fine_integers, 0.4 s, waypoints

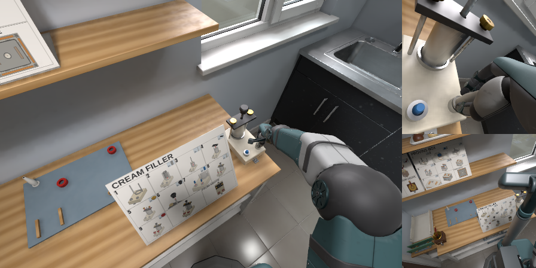R 359 598 83, 0 0 -100, 47 88 0, 12, tips 16 31 124, 22 59 125, 4 57 125. Base. Head 72 54. Camera -37 242 787, 18 55 -81, 95 -31 0
35888,59794,8348,-7588,-30474,-6,1231,1550,3094,12441,2151,5909,12505,389,5741,12526,0,0,0,12504,9482

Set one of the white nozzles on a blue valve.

35856,59728,8024,-7561,-30461,-16,0,1463,3841,12239,2134,5706,12437,390,5201,12306,2,0,0,12485,9481
